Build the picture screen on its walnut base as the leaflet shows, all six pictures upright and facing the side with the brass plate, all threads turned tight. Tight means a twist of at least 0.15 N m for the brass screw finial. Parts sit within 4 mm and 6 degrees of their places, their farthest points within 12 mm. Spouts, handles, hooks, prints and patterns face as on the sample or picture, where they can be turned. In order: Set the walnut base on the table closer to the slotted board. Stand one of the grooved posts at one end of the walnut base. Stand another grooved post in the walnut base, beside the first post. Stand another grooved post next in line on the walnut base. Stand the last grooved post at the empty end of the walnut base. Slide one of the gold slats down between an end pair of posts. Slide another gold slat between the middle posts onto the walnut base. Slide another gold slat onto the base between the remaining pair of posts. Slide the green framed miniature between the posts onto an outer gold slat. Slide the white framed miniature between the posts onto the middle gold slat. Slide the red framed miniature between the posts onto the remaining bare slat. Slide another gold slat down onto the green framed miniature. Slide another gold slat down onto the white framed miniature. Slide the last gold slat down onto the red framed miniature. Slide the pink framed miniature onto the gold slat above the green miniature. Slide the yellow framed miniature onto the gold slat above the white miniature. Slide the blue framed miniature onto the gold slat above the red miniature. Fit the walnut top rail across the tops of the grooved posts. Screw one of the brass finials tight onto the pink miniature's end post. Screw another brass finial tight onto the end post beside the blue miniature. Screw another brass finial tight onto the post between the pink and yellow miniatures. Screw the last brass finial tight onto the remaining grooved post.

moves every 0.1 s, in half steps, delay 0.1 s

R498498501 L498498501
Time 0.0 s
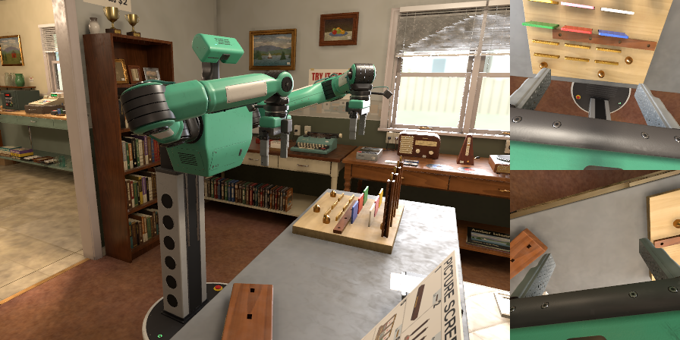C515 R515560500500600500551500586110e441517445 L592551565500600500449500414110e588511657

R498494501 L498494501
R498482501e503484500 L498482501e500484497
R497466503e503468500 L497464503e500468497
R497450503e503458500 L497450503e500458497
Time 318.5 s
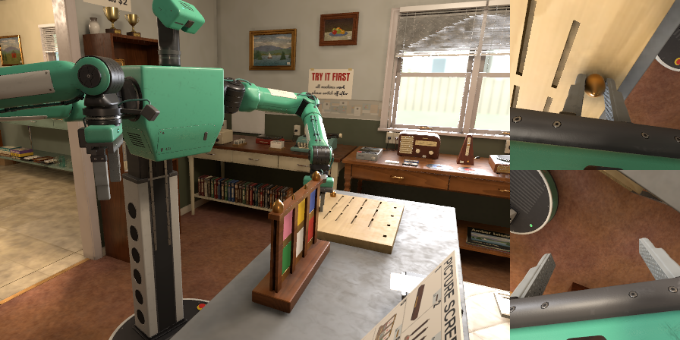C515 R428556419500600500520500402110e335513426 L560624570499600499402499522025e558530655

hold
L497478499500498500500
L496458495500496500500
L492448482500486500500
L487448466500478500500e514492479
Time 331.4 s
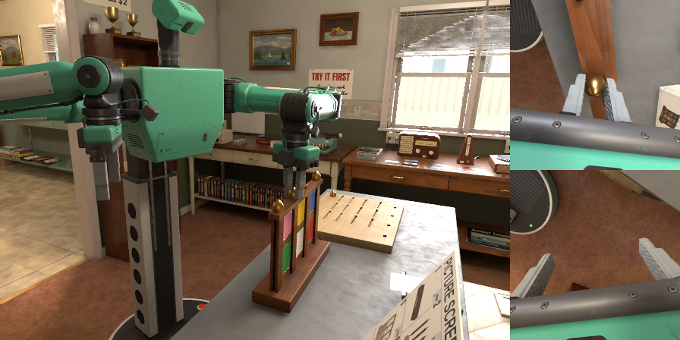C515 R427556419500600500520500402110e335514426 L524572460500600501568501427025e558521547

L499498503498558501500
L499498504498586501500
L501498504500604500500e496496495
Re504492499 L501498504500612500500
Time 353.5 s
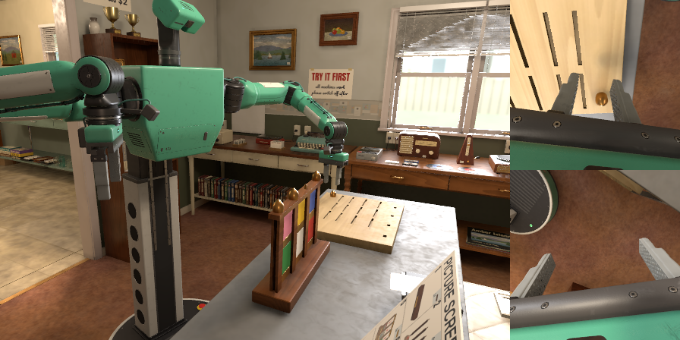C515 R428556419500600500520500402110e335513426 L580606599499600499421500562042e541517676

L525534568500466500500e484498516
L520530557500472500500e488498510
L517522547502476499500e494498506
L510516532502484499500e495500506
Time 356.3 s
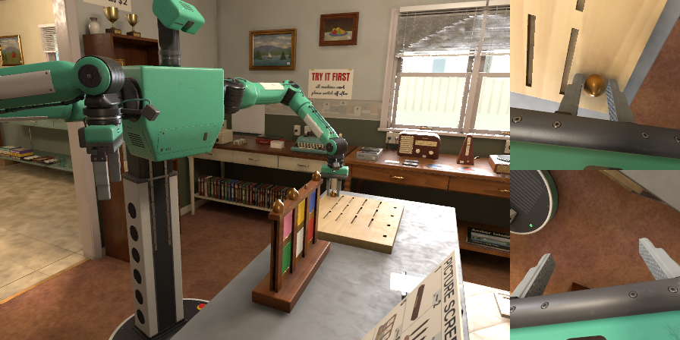C515 R428556419500600500520500402110e335514426 L586625615500600499406500535025e540517677

hold
hold
hold
L497478499500498500500
L496460493500496500500
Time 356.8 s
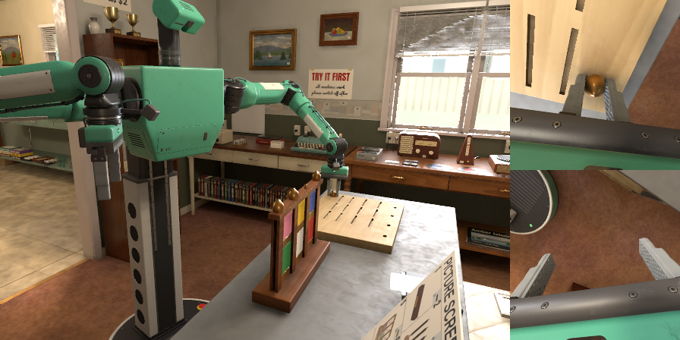C515 R428556419500600500520500402110e335514426 L586624615499600499406500535025e540517677

L490458480500488500500
L484464463500480500500
L479464448500470500500
L476462436500464500500
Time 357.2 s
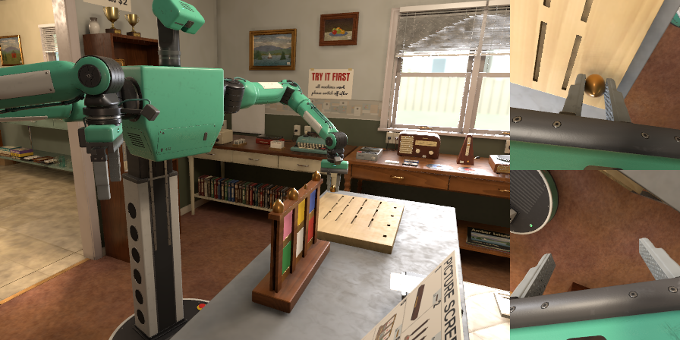C515 R428556419500600500520500402110e335514426 L584617611500600499404500527025e538516678

L473460433500462500500
L473460433500462500500
L473460433500460500500
L474458431498460501500
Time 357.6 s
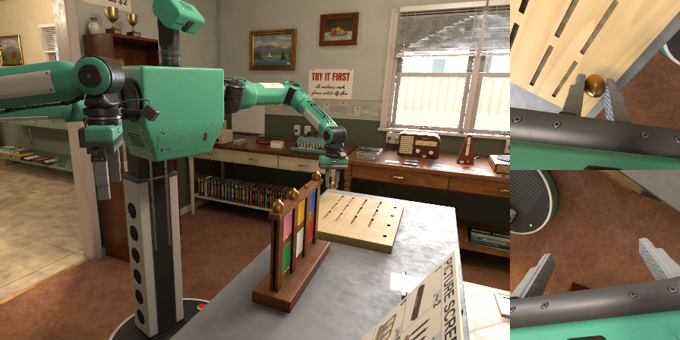C515 R428556419500600500520500402110e335514426 L579608595500600499400500497025e543518674

L472460431498460501500
L472460431500460500500
L472460431500460500500
L472458431500462500500
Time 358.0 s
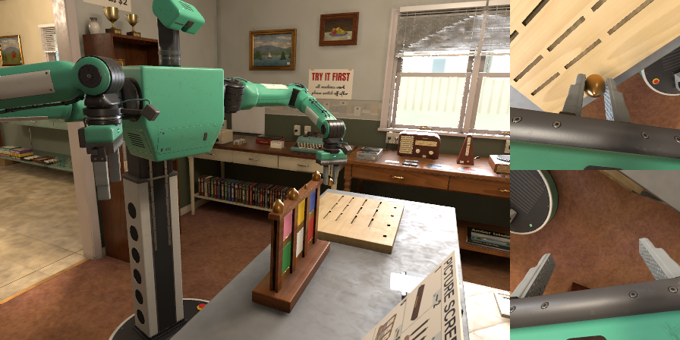C515 R428556419500600500520500402110e335514426 L574601583500600500404500471025e548520669

L473458433498462501500e538502455
L473460433498460501500
L475458432500460500500
L473460433500460500500
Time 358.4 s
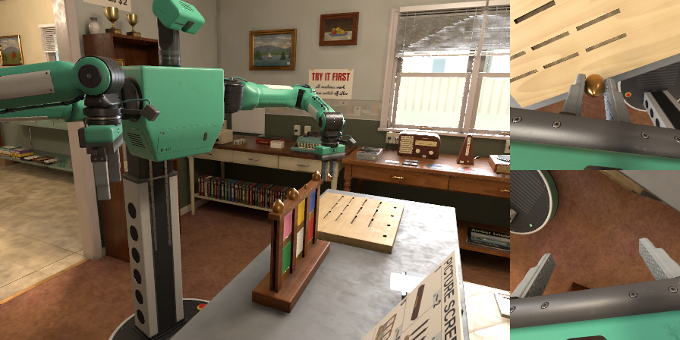C515 R428556419500600500520500402110e335514426 L568591566500600499418500442025e558521657

L472460431500460500500
L472460431498460501500
L472458431498460501500
L473458433500460500500
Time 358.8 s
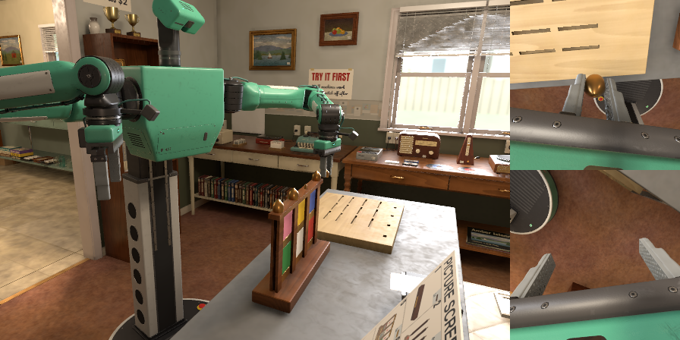C515 R428556419500600500520500402110e335514426 L563584554500600500435500424025e563522647

L473458433500462500500e531488423
L473460433498462501500
L473460435498460501500
L473460435500460500500
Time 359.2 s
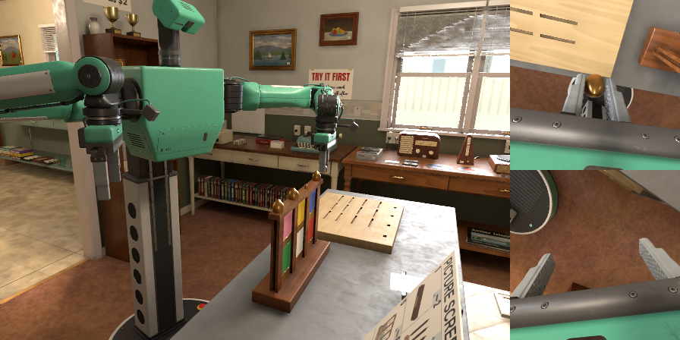C515 R428556419500600500520500402110e335514426 L557574537500600500463500407025e571519628

L473458433500460500500
L472460431498460501500
L473462433498460501500
L473464435500462500500e507480420
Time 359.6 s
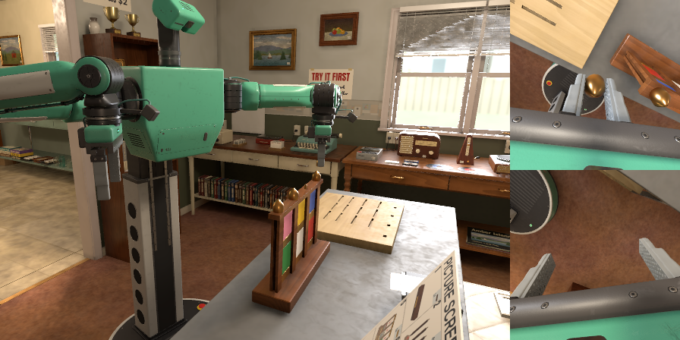C515 R428556419500600500520500402110e335514426 L552567525500600500488500401025e573518615

L473472435500462500500e503478424
Re501502497 L473484435500462500500
L473494435498460501500
L473496433498460501500
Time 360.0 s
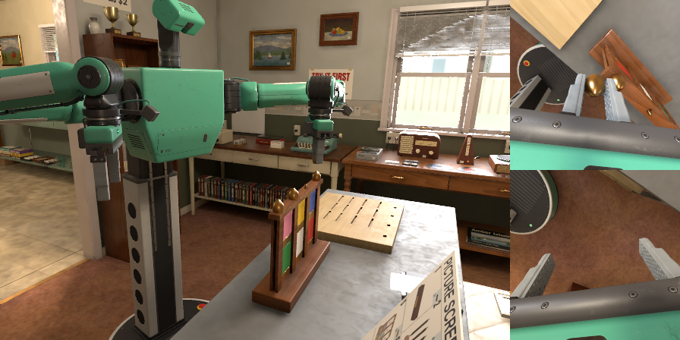C515 R428556419500600500520500402110e335514426 L546561508500600501520501402025e574513595

L473500435498460501500
L474498437500462500500
L475502439500464500500
L476508443498466501500
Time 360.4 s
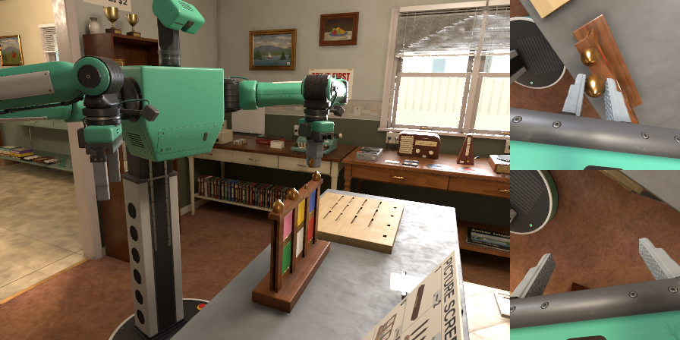C515 R428556419500600500520500402110e335514426 L541562496500600501544501410025e572513583

L480510450498470501500
L484510461498476501500
L490508474500482500500
L493506485500488500500
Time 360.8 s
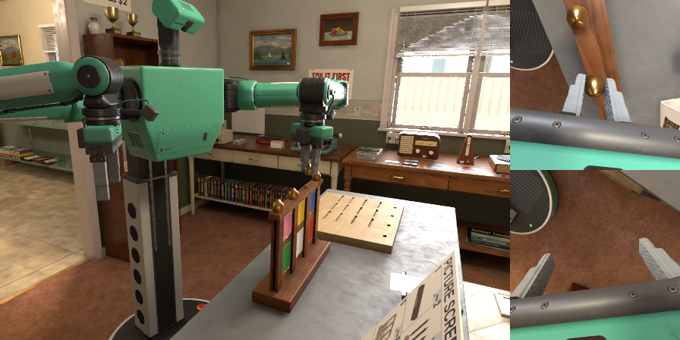C515 R427556419500600500520500402110e335514426 L536564484499600501564501423025e569514570

L496502495
hold
hold
hold
hold
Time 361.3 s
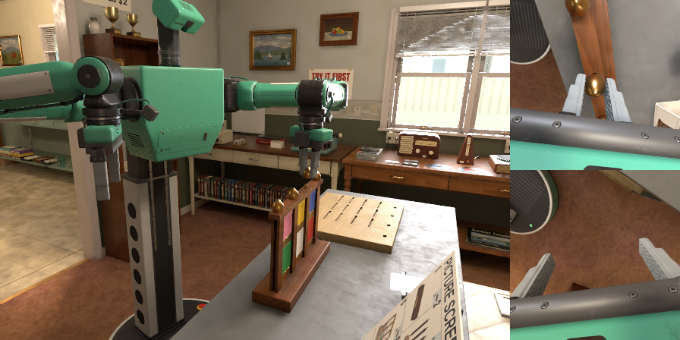C515 R427556419500600500520500402110e335514426 L536565482499600501567501426025e569514569

L502498506
hold
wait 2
L496510499
L492522496
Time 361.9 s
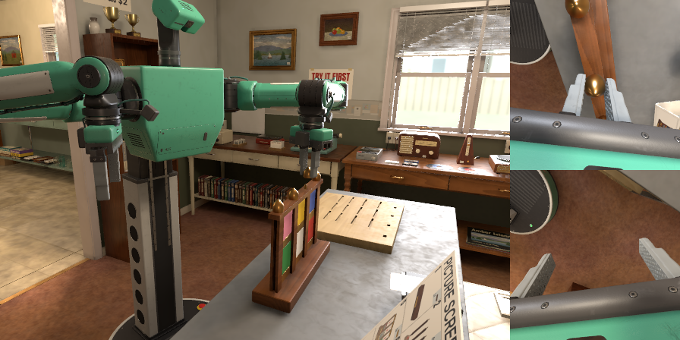C515 R427556419500600500520500402110e335514426 L536565482499600501567501426025e569515569

L492526496
L496520499
L499518503
L499516504497504499500
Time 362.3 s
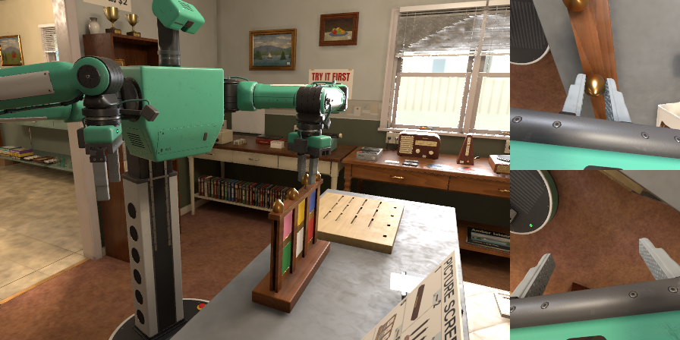C515 R427556419500600500520500402110e335514426 L535570481499600501567501426025e568517568

L499508504498524501500
L501500502500552500500
L501500502500582500500e498496494
L501500502500602500500
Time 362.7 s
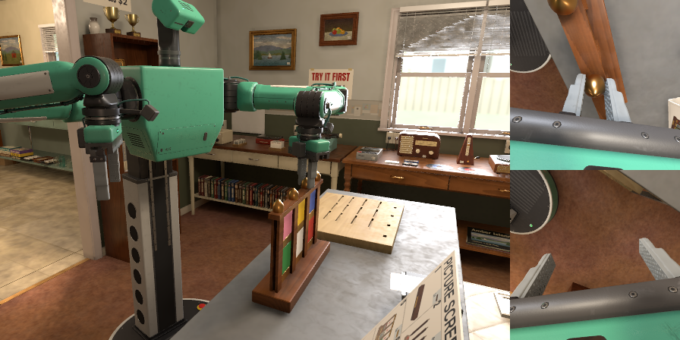C515 R427556419500600500520500402110e335514426 L535572481499600500552501415025e568519568

L501500502500612500500
L501500502500614500500
L501500502500614500500e499500496
L499500503498614501500
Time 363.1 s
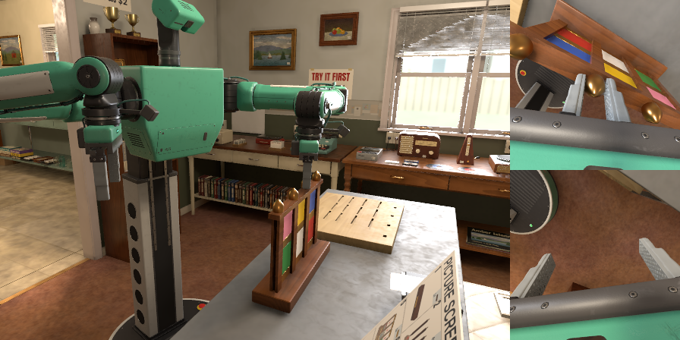C515 R427556419500600500520500402110e335514426 L535572481499600501477500403025e568519568

L499500503498616501500
L499500503499616498500e498498494
L499500503500614500500
L499500503500614500500
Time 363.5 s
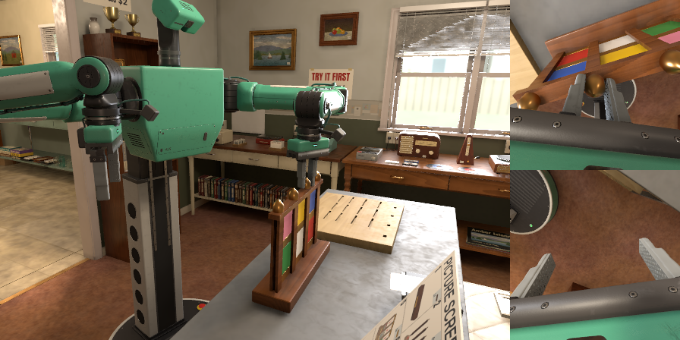C515 R427556419500600500520500402110e335514426 L534572481499600501412500452025e568518568

L499500503500614500500
L497500503498614501500e499498496
L497500505498614501500
L497500505500614500500
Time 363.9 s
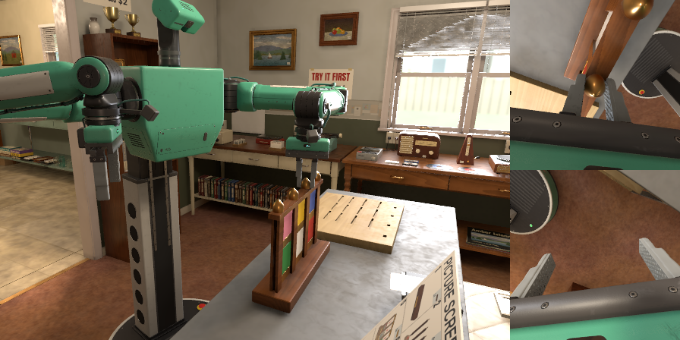C515 R427556419500600500520500402110e335514426 L534572481500600501409499542025e568518568

L499500504500614500500
L499500504500614500500e499500498
L500500506498614501500
L500500506498614501500
